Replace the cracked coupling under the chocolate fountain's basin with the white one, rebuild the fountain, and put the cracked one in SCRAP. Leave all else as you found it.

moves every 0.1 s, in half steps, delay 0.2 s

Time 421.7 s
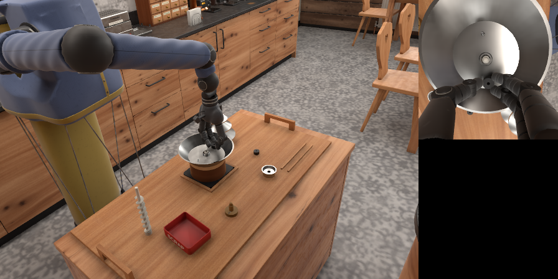C533 R489683519500600500431500573016t500477677i515517678m485515677e421556446

R499494504498402501500e503464516
R501494504498402501500
R501496504500402500500t500501499
R501496502500404500500e504468520
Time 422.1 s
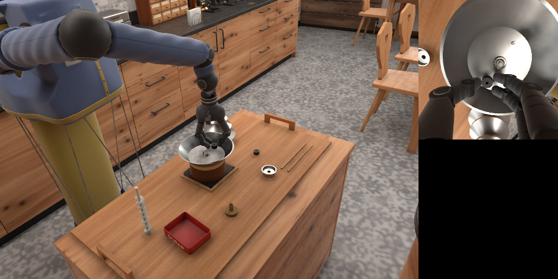C533 R488682519500600500400500508022t500474677i515519678m485518677e421548448

R498498501500404500500t500502500i500502500m500503500
R499496503500404500500t500501500i500503500m500504500
R499498503500404500500
R499496503500402500500e504464526
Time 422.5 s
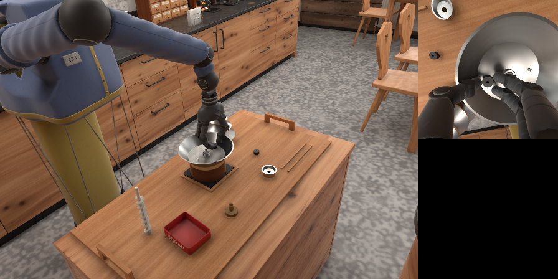C533 R489682519500600500421500438021t500476676i515520678m485519677e421540453

R499496504500402500500
R501498504499404498500
R499500503500402500500
R498500501498400501500t500503500i500497500m500497500
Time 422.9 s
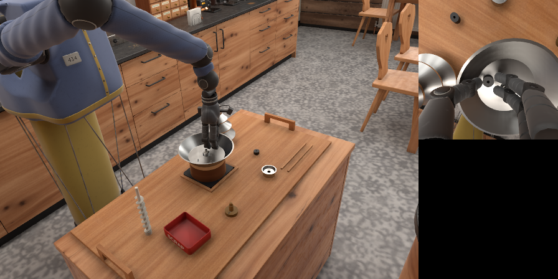C533 R489681519500600500484500401023t500476676i515522678m485522677e422532458

R499502503497398499500t500504500i500496500e506466538
R499502504500404500500t500504500m500497500
R501500502500438500500t500499500i500496500m500496500
R501500502500478500500i500496500
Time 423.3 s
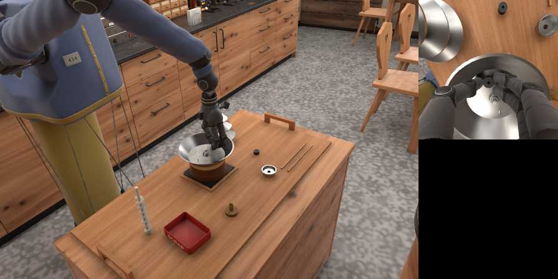C533 R489682519500600500557500418019t500478676i515519678m485520677e423524465

Ri500496500m500496500
R498500501500506500500t500501500i500500499m500501500
R499500503500540500500t500505499i500498499m500499500
R499500503500578500500t500508498i500497499m500497499
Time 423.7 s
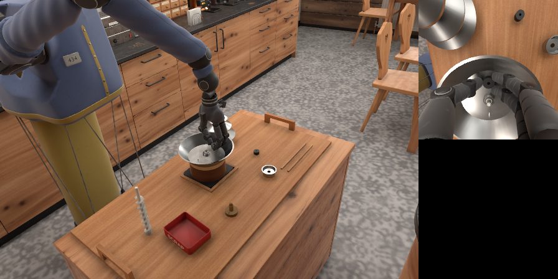C533 R489683519500600500571500429017t500477676i515517678m485517678e424522468

R499498503500596500500t500508497i500494498m500495498e499540466
R499498503500602500500t500508497
R501498502500602500500t500508497i500493498m500496499
R499498503500602500500m500497499e496538470
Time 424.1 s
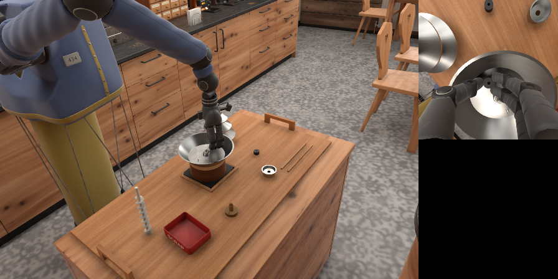C533 R489683519500600500520500402014t500479676i515516677m485515677e423528463

R498498501500600500500
R499498503500598500500t500509497
R498498501500598500500
R498498501500598500500e500540481
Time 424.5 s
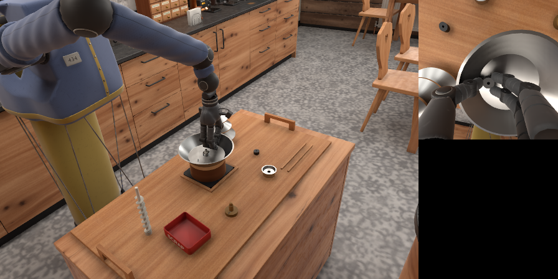C533 R489683519500600500446500416014t500479676i515515677m485514677e422536456

R496498501500596500500
R497498503500596500500
R496500501500596500500e499536485
R496498501498596501500
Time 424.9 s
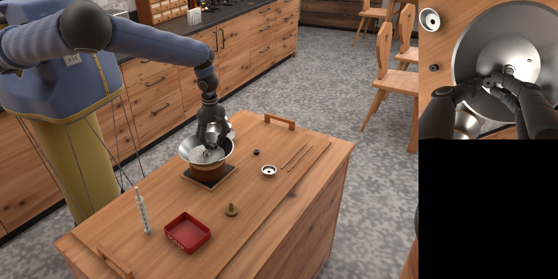C533 R489683519500600501403500475014t500478677i515515677m485514677e421544451

R497498503498596501500
R496500501500598500500
R496498501500598500500i500496499m500499500e497534486
R494498502500570500500
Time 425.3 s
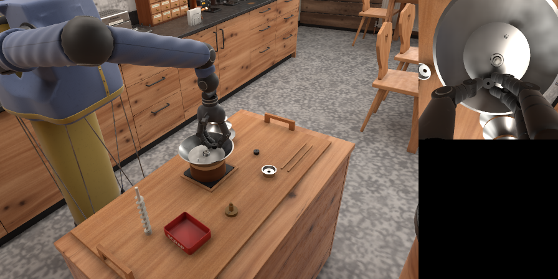C533 R489683519500600500412500547014t500478677i515515677m485514677e421552447

R495500504500530500500
hold
hold
R497498503t500507498i500497499
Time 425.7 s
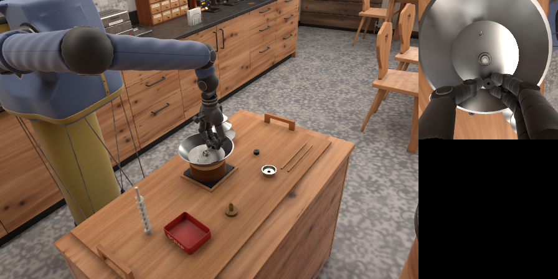C533 R489683519500600500438500579014t500479676i515515678m485515677e420557445

R497496503501492502500t500502500i500499500m500499500
R497494503499458503500t500499500i500501500m500501500
R497494503498420501500t500498500i500502500m500502500e504472513
R497492503500404500500t500497500i500503500m500504500
R499490504500402500500
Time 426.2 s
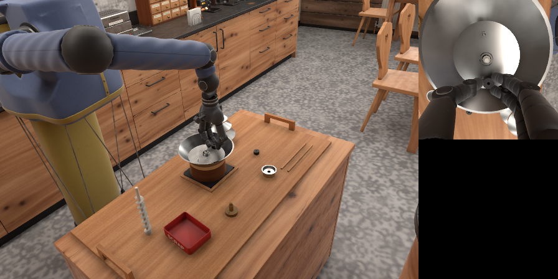C533 R489683519500600500429500570015t500478677i515516678m485515677e421556446

R499494504500402500500i500502500e504464518
R499496504500402500500
R499498503499402498500t500501499i500503500m500503500
R501498502499404498500i500503500
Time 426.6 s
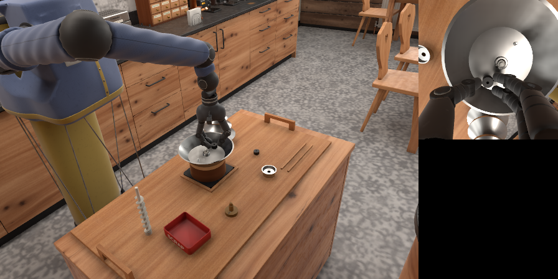C533 R489682519499600500400499504021t500475677i515519678m485519677e421547449

R501496502498404501500i500503500m500503501e506466523
R499496503498404501500
R499496504500404500500
R499498503500404500500e504468524
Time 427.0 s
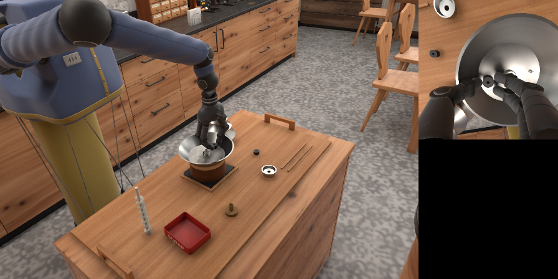C533 R489682519500600500424500435023t500476676i515521678m485521677e422539453

R498498501500402500500
R499498503500402500500
R499500503498400501500t500501500i500498500m500498500
R501500502498398501500t500504500i500495500m500495500
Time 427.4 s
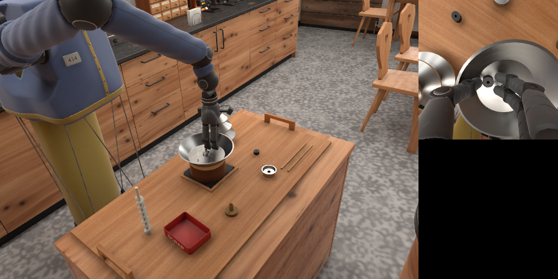C533 R489682519500600500488500401024t500476676i515522678m485522678e422531459

R499502504500400500500m500495500e508468537
R499502503500426500500t500504500i500495500m500494500
R498502501500468500500t500498500i500495500m500494500
Rt500498500i500495500m500499500
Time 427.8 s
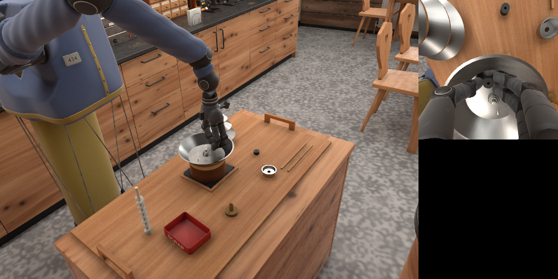C533 R489682519500600500560500420018t500478676i515519678m485519678e424524466

R500500500500500500500t500502499i500499499m500498499
R499500503500526500500t500508498i500498499m500498498
R499500504500570500500t500510497m500496498
R499498503500596500500t500508498
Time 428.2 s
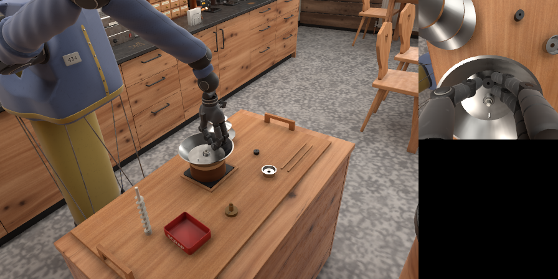C533 R489683519500600500571500430016t500477677i515515678m485516678e424522468

R499498503500600500500i500496499
R501498502500600500500t500508497i500495498m500495498e499540471
R501500502500600500500t500509497
R499498503500598500500i500495498
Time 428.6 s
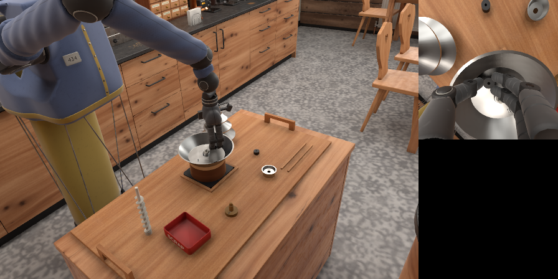C533 R489683519500600500516500401014t500479676i515516678m485515678e423530461

R498498501500596500500
R498500501500596500500e499538479
R498498501500598500500
R497498503500596500500
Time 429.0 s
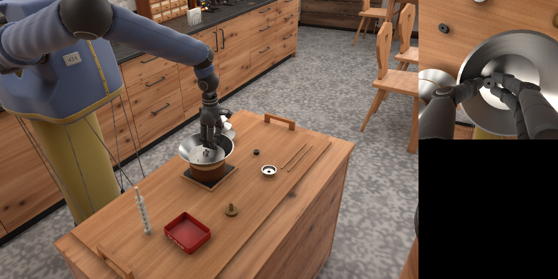C533 R489683519500600500444500417014t500479676i515516678m485515677e422538454

R497500503500596500500
R496500501500596500500e499536485
R496498501500598500500
R497498503501598502500
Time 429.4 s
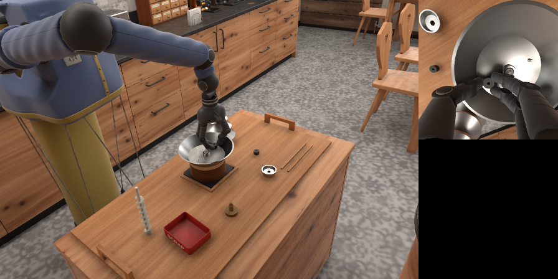C533 R489683519500600501403500476014t500479677i515515677m485515677e421546449

R497500503501596502500e501536489
R497500503500596500500
R495498504498584501500t500506498i500497499m500498500
R497498503500548500500t500501500i500499500m500499500
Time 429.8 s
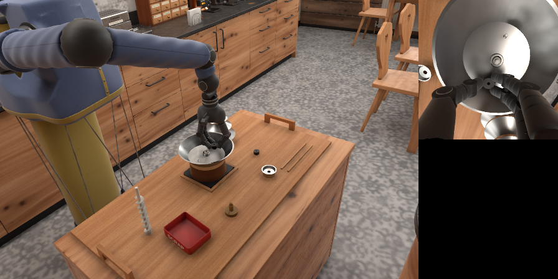C533 R489683519500600501413500549014t500479677i515515677m485515677e421553446

R497496505500502500500t500499500i500501500m500501500
R497494505498452501500t500497500i500503500m500502500
R497494505498416501500t500497500i500504500m500504500e505468515
R497492505500402500500
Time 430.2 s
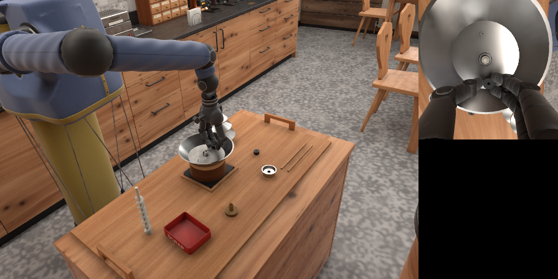C533 R489683519500600500436500577015t500478677i515516678m485516678e420557445

R499492503500402500500
R501494502498404501500e503466516
R501496502498404501500
R499498504500402500500t500501500i500502500m500502500
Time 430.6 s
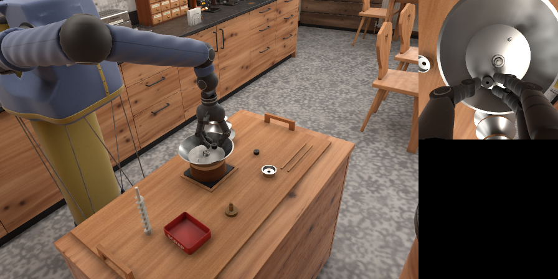C533 R489682519500600500402500519022t500475677i515519678m485519678e421550448

R499496503500402500500m500503500e501466516
R498496501500404500500i500502500
R501496502498404501500i500502500
R499498504498404501500
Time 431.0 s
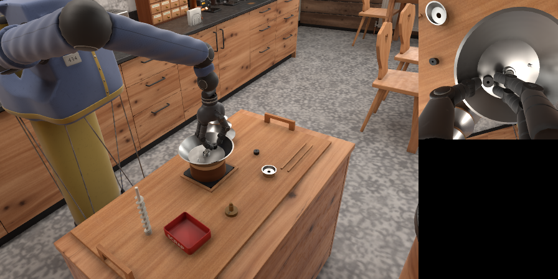C533 R489682519500600500415500447023t500475677i515521678m485521678e421542452

R501496504500404500500e504466524
R498498501500402500500
R499498503500400500500
R499502503500400500500t500504499i500497500m500497500
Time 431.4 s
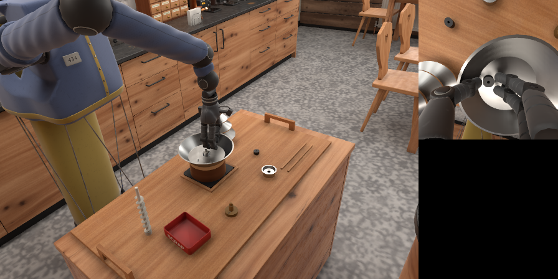C533 R489682519500600500473500404024t500476677i515522678m485522678e422534457

R501502502500400500500t500506499i500495500m500495500e508470535
R499504503498402501500t500506500
R499500503498434501500t500499500i500495500m500495500
R498500501500474500500t500499500i500495500m500495500
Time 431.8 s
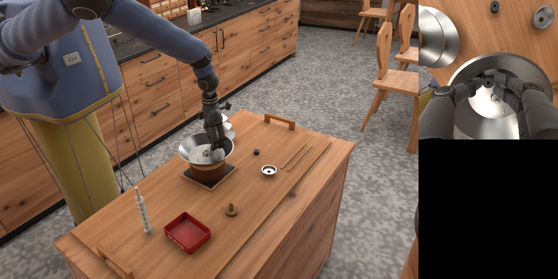C533 R489683519500600500547500412020t500478677i515521678m485520678e423526464

R500500500i500495500m500501500
R500500500500504500500t500502500i500499500m500499500
R499500503500536500500t500505498i500499499m500498499
R499500504500576500500t500507498i500499499m500496499
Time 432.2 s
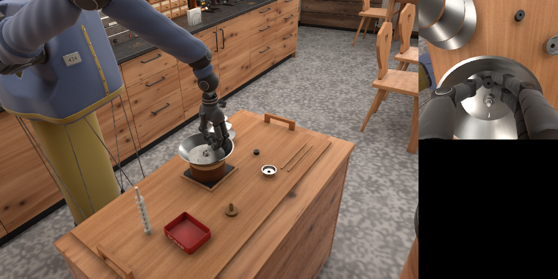C533 R489683519500600500571500430017t500477677i515516678m485516678e424523467

R499498503500596500500i500498499
R499498503500602500500t500506498i500497499e497540467
R499498503500602500500t500507498i500496499m500496499
R499498503500598500500t500508497i500495498m500496498
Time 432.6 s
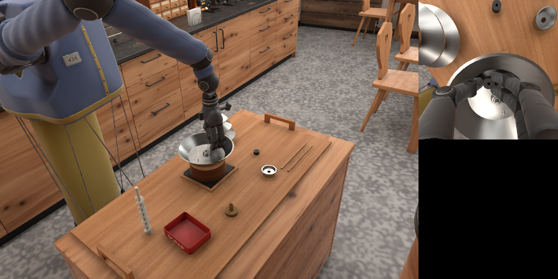C533 R489683519499600500531500405015t500479677i515516678m485516678e423529462

R498500501500596500500t500509497i500494498m500495498
R498498501500596500500m500495498e499538477
R499498503500598500500i500495498
R499498503500598500500
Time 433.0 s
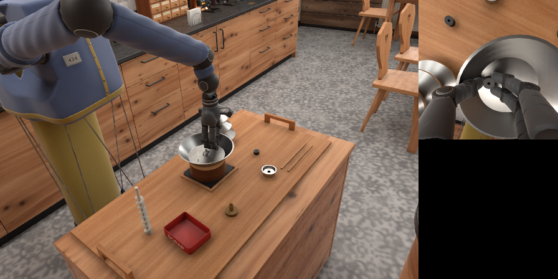C533 R489683519500600500457500410014t500479677i515515678m485515677e422537455

R497498503500596500500e498536482
R497498503500596500500
R497498503500596500500
R497498503500596500500
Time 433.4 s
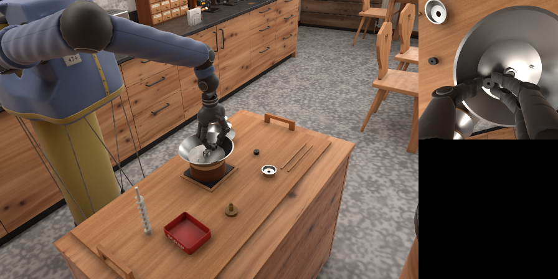C533 R489683519500600501407500462014t500479677i515515677m485515677e421545450

R497498503501598502500e501536489
R497498503501598502500
R497500503500596500500
R497498503498578501500
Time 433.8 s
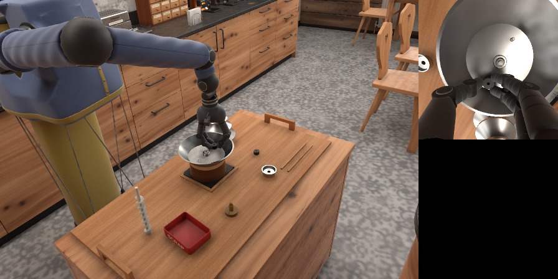C533 R489683519500600501406500535014t500479677i515515677m485515677e421553447

R497498503498540501500
R497498505500510500500
hold
hold
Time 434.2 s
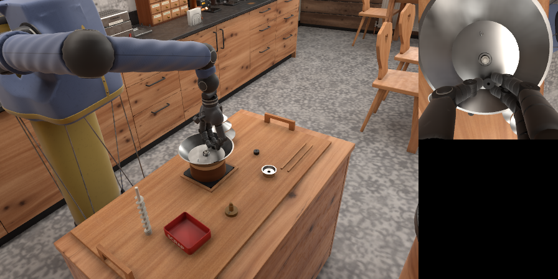C533 R489683519500600500438500579014t500479677i515515677m485515677e420558445

Rt500505498i500498499m500498499
R497496505500492500500t500501500i500499500m500499500
R497494505498456501500t500499500i500501500m500501500e503480508
R499492503498420501500t500498500i500503500m500503500
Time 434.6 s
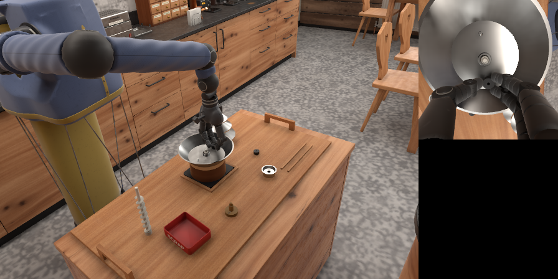C533 R489683519500600500438500579014t500478677i515515677m485515677e420559445

R499492504500404500500t500497500i500504500m500504500e503464514
R499492503500402500500
R499492503500402500500t500498500
R499496503498402501500t500501499i500503500m500503500
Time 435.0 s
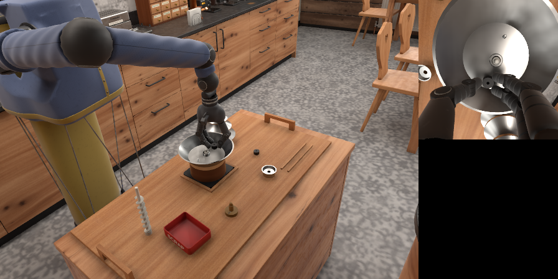C533 R489682519500600500405500531020t500475677i515518678m485518678e421553447

R501498504498404501500i500503500m500503500e507468521
R501498504500404500500
R499496503500404500500
R499496503500404500500m500501500e503466520
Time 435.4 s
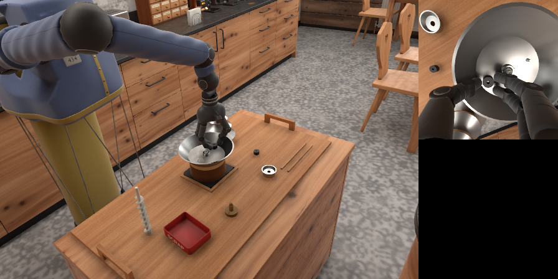C533 R489682519500600500409500459023t500475676i515521678m485521678e422545451

R501496502500402500500i500501500
R499498503500402500500
R499498503500404500500
R501498502500402500500e506466530
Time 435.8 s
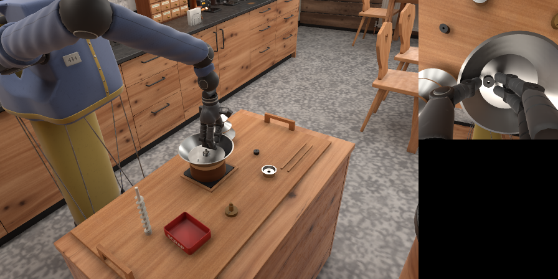C533 R489682519500600500461500408024t500476676i515522678m485522678e422537455

R499500503500400500500t500501500i500499500m500499500
R499502503499400498500t500504500i500496500m500496500
R499504503499400498500
R499504503498426501500t500504500i500496500m500496500
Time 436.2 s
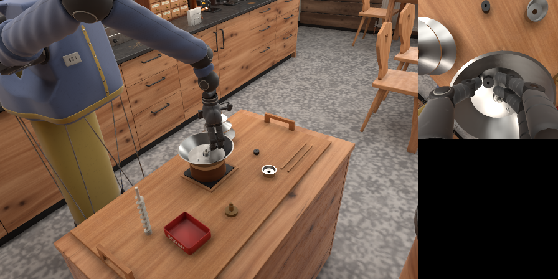C533 R489682519500600500535500406024t500476676i515522678m485522678e423529462

R501500502498466501500t500499500i500496500m500496500
Ri500496500m500496500
Ri500496500m500496500
Ri500496500m500495500
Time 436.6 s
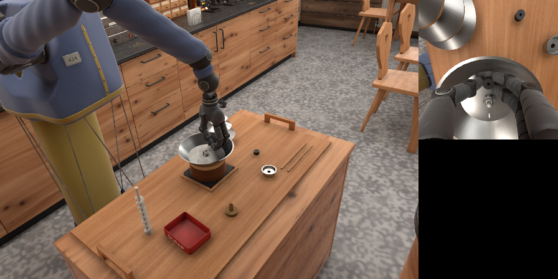C533 R489683519500600500571500430018t500477677i515517678m485517678e424524467

R499498503500524500500i500496500m500495500
R497498505500558500500i500499500m500501500
R497498503502580499500t500504499m500498499e500534475
R499498503502586499500t500507497i500497498m500495497
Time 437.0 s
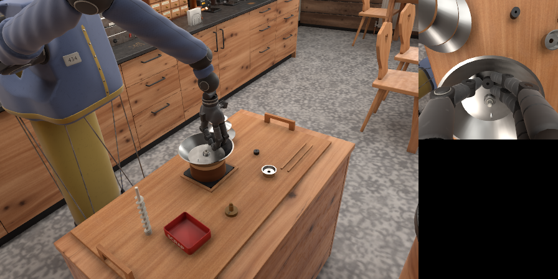C533 R489683519500600500561500421016t500476677i515514678m485514679e424525466

R499498503500586500500t500509497i500494498m500492497
R497498503500584500500
R497498503500584500500
R499498503500586500500e500534481
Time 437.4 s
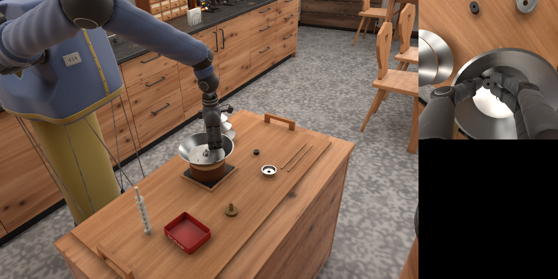C533 R489683519500600500501500400014t500478676i515513678m485515678e423532460

R499498503500586500500i500495498
R497498505500584500500
R499498503500584500500
R499498504500586500500e501536485
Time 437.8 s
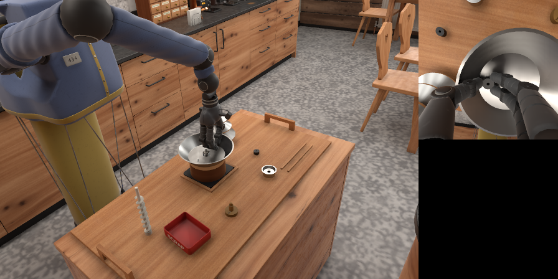C533 R489683519500600500440500420013t500478676i515513678m485515678e422539454

R497498505500586500500
R499498504500584500500
R499498504500584500500e500534487
R499498504500586500500
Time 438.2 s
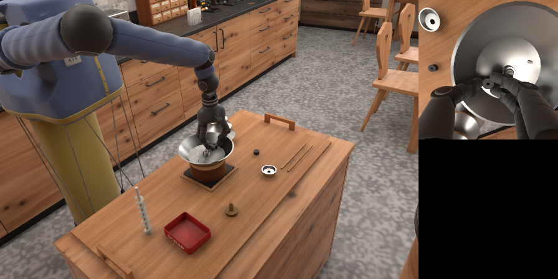C533 R489683519500600500404500473013t500478676i515513677m485515678e422546450

R499498504500586500500t500506498i500496499m500494498
R499498504500584500500t500507498e498530488
R499498504500584500500t500508497i500495498m500493497
R499498504500584500500
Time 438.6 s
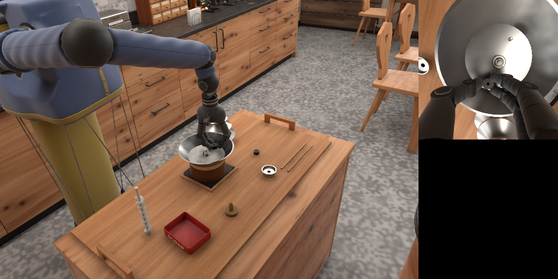C533 R489683519500600500407500537013t500478676i515513678m485515678e421553447

R499498503500564500500
R499498503500528500500
hold
hold
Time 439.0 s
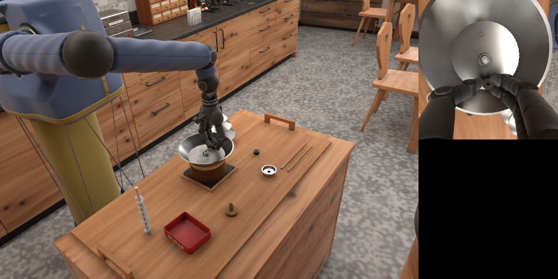C533 R489683519499600500437500578013t500478676i515512677m485515678e420559445

hold
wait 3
R499496503t500506498i500498499m500495498e501494502
R499494503t500502500i500499500m500499500e503484508
Rt500499500i500501500m500501500e502488506
